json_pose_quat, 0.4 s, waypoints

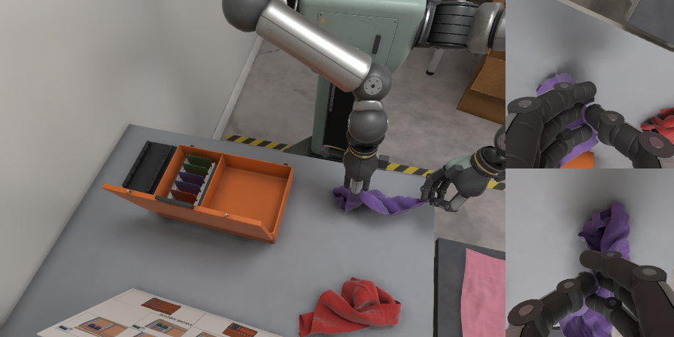R 477 82 129, 1 7 -100, -100 0 -1, 0, tips 0 -4 143, 23 1 144, 0 12 148, -23 1 144. L 472 265 131, 10 -32 -94, 95 32 0, 0, tips 0 5 142, 23 -4 144, 0 -11 147, -23 -3 144. Base. Camera 959 25 896, -51 -23 -83, -29 95 -9
{"right": {"position": [0.477, 0.082, 0.129], "rotation": [0.026, -0.707, 0.706, 0.020], "gripper": 0.000, "thumb": [0.000, -0.004, 0.143], "index": [0.023, 0.001, 0.144], "middle": [0.000, 0.012, 0.148], "ring": [-0.023, 0.001, 0.144]}, "left": {"position": [0.472, 0.265, 0.131], "rotation": [0.137, 0.576, 0.800, -0.102], "gripper": 0.000, "thumb": [0.000, 0.005, 0.142], "index": [0.023, -0.004, 0.144], "middle": [0.000, -0.011, 0.147], "ring": [-0.023, -0.003, 0.144]}, "base": [0.000, 0.000, 0.000]}

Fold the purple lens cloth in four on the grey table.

{"right": {"position": [0.470, 0.066, 0.166], "rotation": [0.034, -0.707, 0.706, 0.028], "thumb": [0.000, 0.003, 0.140], "middle": [0.000, 0.001, 0.143], "ring": [-0.023, 0.002, 0.143]}, "left": {"position": [0.472, 0.254, 0.169], "rotation": [0.111, 0.619, 0.772, -0.091], "thumb": [0.000, 0.000, 0.139], "middle": [0.000, -0.002, 0.144], "ring": [-0.023, -0.004, 0.144]}}
